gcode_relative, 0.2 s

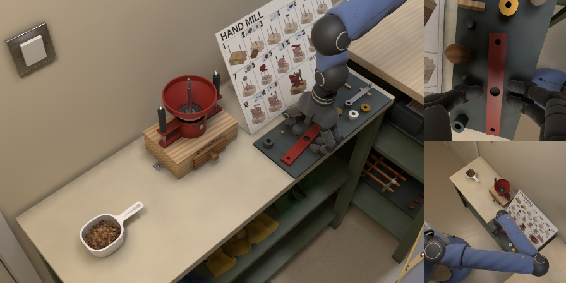R 508 -369 13, 9 -2 -100, -99 13 -9, 42, tips 0 -33 159, 15 31 160, -15 31 160. Base. Camera 243 515 1095, 34 -53 -78, -84 -55 0

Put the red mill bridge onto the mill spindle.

G91 G1 X0.0 Y0.0 Z0.0 A0.0 B0.0 C0.0 S32.4
M100 (thumb) 0.0 6.9 0.0
M100 (index) 0.0 -5.4 -0.2
M100 (middle) 0.0 -5.7 -0.2
